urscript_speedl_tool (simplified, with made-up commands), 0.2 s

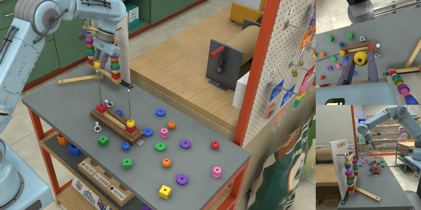R -218 700 1063, -33 87 -36, -74 0 68, 30. Camera 963, 1 65 76, 100 -2 0

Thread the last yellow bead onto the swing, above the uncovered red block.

speedl(in_tool([0.013, 0.022, 0.032, 0.02, 0.04, 0.01]), a=5)
rq_move(255)
